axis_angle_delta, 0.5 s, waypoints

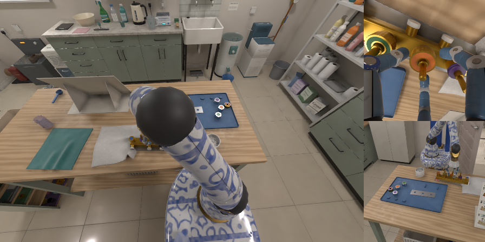R 368 272 954, 0 0 -100, 20 98 0, 55, tips 0 -36 147, 31 18 146, -30 18 146. Base. Head -4 54. Camera 13 146 1588, 59 -4 -81, -7 -100 0

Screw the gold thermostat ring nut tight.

position: 0.0 0.0 -0.9; rotation: 0.00 0.00 1.00 33.5; gripper: 5.5; thumb: 0.0 0.1 0.0; index: 0.0 0.0 0.0; middle: 0.1 0.0 0.0
base: 0.0 0.0 0.0
